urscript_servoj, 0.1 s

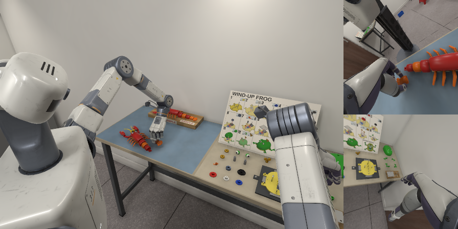R joints 93 31 -66 91 -119 94 -128, 633 -129 288, 0 0 -100, 100 0 0, 96, tips 15 -12 123, 21 106 124, 4 106 125, -13 107 122, -28 104 102. L joints -47 131 -9 80 -16 78 20, 383 502 42, 0 0 -100, 65 76 0, 11, tips 15 -28 124, 15 -63 126, 7 -45 65, -10 -41 57, -22 -41 52. Torso joints 602. Base. Camera 228 -386 685, 24 85 -48, 96 -29 -3
servoj([1.6249, 0.5454, -1.1586, 1.5807, -2.0682, 1.6433, -2.2302]) # right
rq_move(0) # right
set_thumb([0.015, -0.012, 0.123]) # right
set_index([0.021, 0.106, 0.124]) # right
set_middle([0.004, 0.106, 0.125]) # right
set_ring([-0.013, 0.107, 0.122]) # right
set_little([-0.028, 0.104, 0.102]) # right
servoj([-0.8265, 2.2857, -0.1613, 1.4035, -0.2780, 1.3534, 0.3569]) # left
rq_move(226) # left
set_thumb([0.015, -0.028, 0.124]) # left
set_index([0.015, -0.063, 0.126]) # left
set_middle([0.007, -0.045, 0.065]) # left
set_ring([-0.010, -0.041, 0.057]) # left
set_little([-0.022, -0.041, 0.052]) # left
set_torso([0.602])
set_base([0.000, 0.000, 0.0000])

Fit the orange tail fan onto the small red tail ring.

servoj([1.6267, 0.5441, -1.1582, 1.5796, -2.0677, 1.6447, -2.2302]) # right
servoj([-0.7709, 2.3245, -0.1492, 1.5919, -0.4692, 1.3085, 0.2516]) # left
rq_move(255) # left
set_thumb([0.016, -0.037, 0.122]) # left
set_index([0.016, -0.055, 0.123]) # left
set_ring([-0.010, -0.042, 0.057]) # left
set_little([-0.021, -0.041, 0.052]) # left
set_torso([0.601])
set_base([0.000, 0.000, 0.0002])
